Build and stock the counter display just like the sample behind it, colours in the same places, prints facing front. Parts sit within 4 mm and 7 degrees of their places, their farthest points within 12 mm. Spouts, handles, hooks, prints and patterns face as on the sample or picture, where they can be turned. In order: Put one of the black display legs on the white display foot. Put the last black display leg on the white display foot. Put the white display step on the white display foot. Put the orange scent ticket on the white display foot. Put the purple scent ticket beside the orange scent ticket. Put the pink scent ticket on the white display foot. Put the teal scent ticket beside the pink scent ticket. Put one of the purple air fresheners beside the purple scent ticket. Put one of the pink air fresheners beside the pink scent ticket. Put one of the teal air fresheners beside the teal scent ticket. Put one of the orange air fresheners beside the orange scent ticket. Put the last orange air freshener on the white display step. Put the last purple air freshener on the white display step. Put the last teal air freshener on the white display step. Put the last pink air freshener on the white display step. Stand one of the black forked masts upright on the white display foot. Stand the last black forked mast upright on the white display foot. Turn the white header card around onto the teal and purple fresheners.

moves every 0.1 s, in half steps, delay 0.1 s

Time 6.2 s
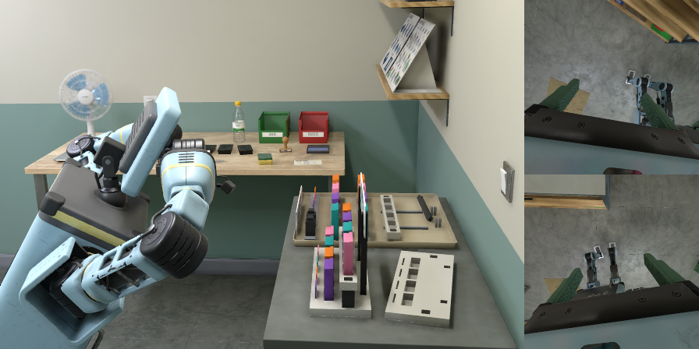C516 R458647599500600501514501401110e457616526 L425670747500600500514500401110e353633768

hold
R504500493
R510500482
R521500463
R532500440
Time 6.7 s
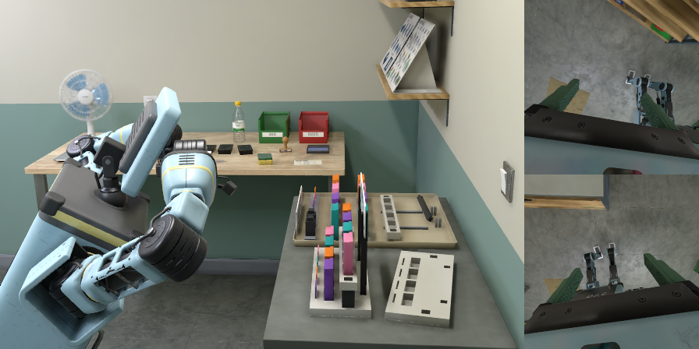C516 R459647598500600501514501401110e457617524 L425670747500600500514500401110e353633768

R542500423
R548500412
R547500414e469534450
R543500421e471528460
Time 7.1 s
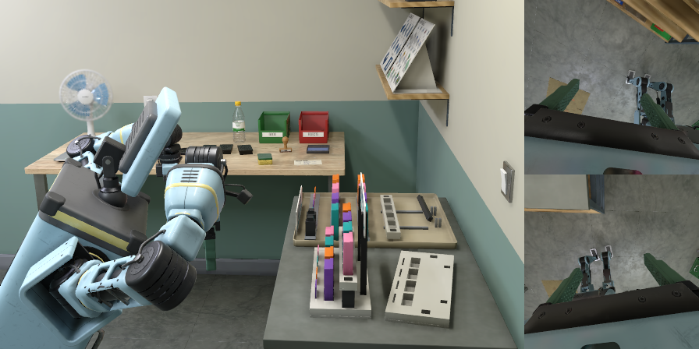C516 R469647579500600501514501401110e452625513 L425670747500600500514500401110e353633768

R534500437e475514474
R522500458497500500500e479502482
R511498478
hold
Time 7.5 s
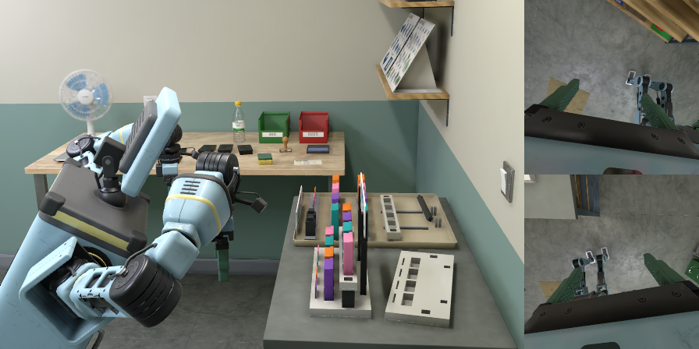C516 R475647567500600500514500401110e447629506 L425670747500600500514500401110e353633768

hold
hold
B500502498
B501506491
R500500503 B502511482
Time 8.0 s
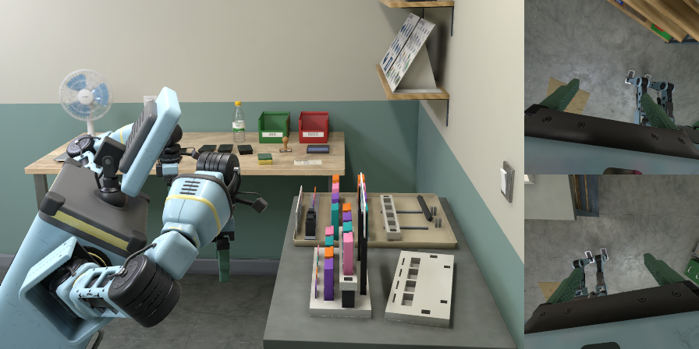C516 R476647567500600500514500401110e446629506 L425670747500600500514500401110e353633768

B504517473
B505522465
B506526459
B507530453
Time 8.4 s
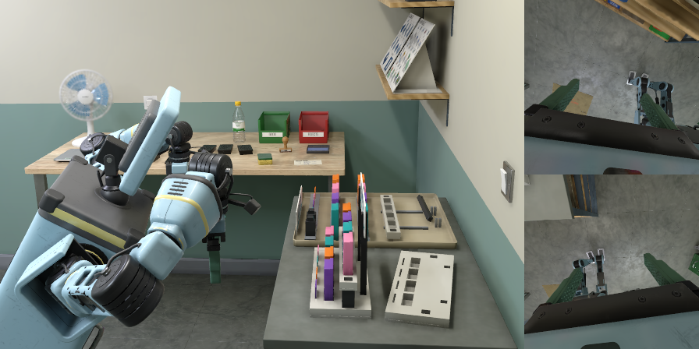C516 R471647566500600500506500400110e437629508 L434670749500600500506500400110e364633776

B508533449
B508534446
B508535445
B508535444
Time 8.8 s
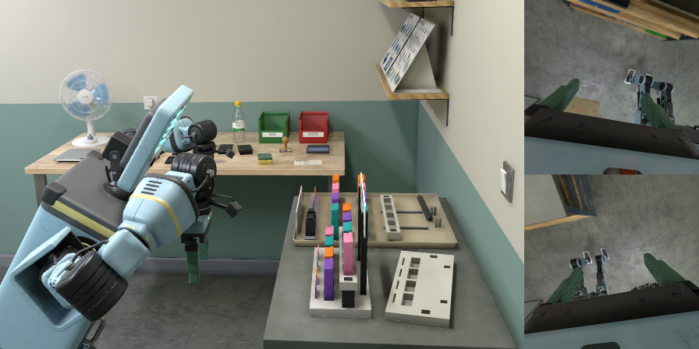C516 R462647566500600500491500400110e420629513 L454670753500600500491500400110e389633790

B508534446
B508532449
B507529454
B506525459
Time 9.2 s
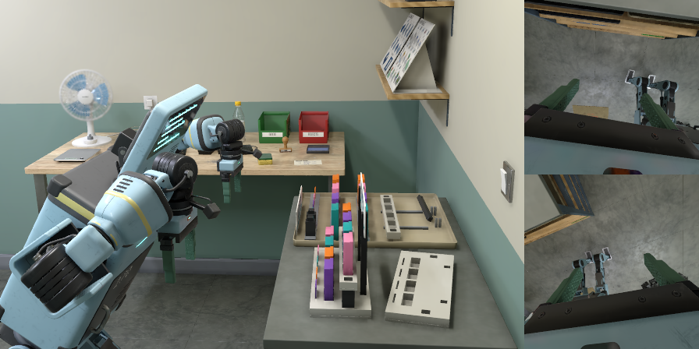C516 R453647567500600500474500403110e402629522 L475670753500600500475500403110e417633800

B505521466
B504517474
B502512482
B501506491
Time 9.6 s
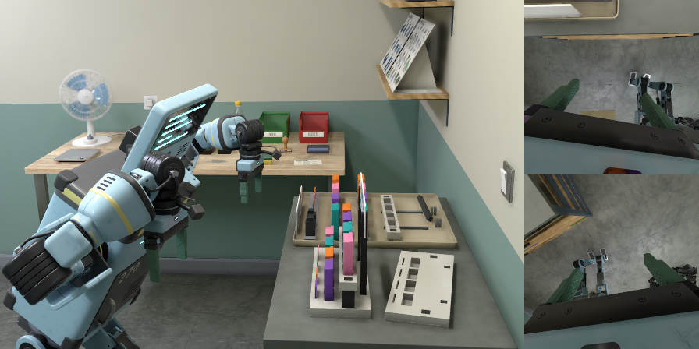C516 R447647569500600500464500407110e391629529 L489670750500600500464500407110e437633804

hold
hold
hold
hold
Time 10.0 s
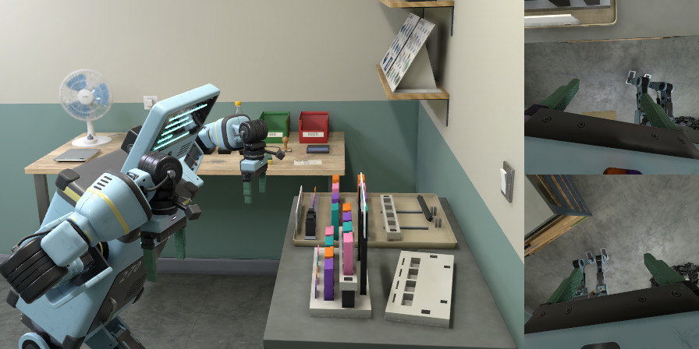C516 R446647569500600500463500407110e390629530 L491670750500600500463500407110e439633804

L502500501500500500460
L503502503500496500460
L507502504500490500460
L515504507500482500460
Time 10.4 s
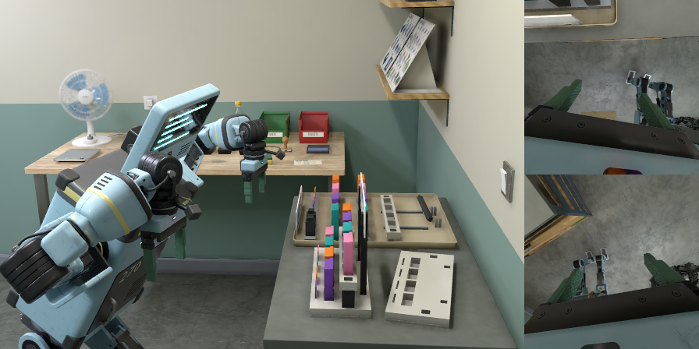C516 R446647569500600500463500407110e390629530 L491670750500600500464500407094e439633804

L522506508500476500466
L527508512500468500500
L530510514500464500500
L532510514500464500500
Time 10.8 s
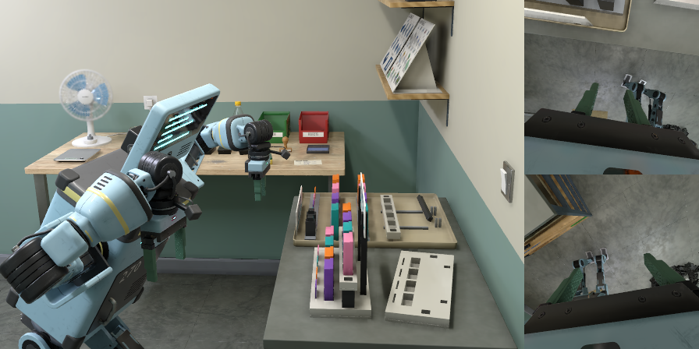C516 R446647569500600500463500407110e390629530 L496671752500600500482500402046e441633804

L532508514500464500500
L532508514500464500500
L531510513500464500500
L531510513501464498500
